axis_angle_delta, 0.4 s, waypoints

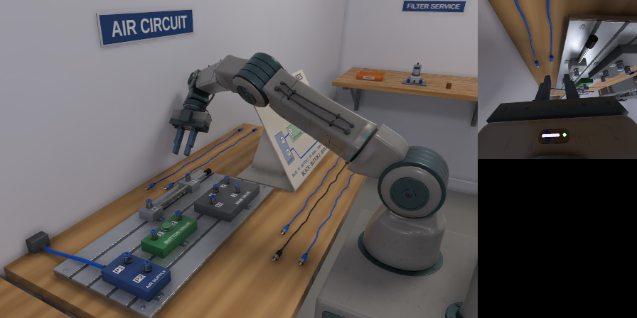R 676 -74 97, -10 66 -74, -99 -14 0, 26. Base. Camera 48 715 516, 44 -80 -41, -87 -48 0

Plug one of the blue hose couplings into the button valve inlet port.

position: 2.0 -0.5 -2.3; rotation: 0.44 -0.09 -0.89 5.6
base: 0.0 0.0 0.0
